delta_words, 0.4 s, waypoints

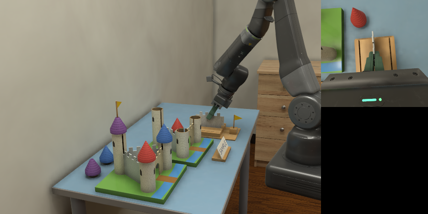R 198 492 1432, -46 87 18, 36 0 93, 2. Base. Camera 566, -1 30 96, 100 3 0

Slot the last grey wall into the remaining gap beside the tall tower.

R up 20 tipaway 0 close 2 B500500500
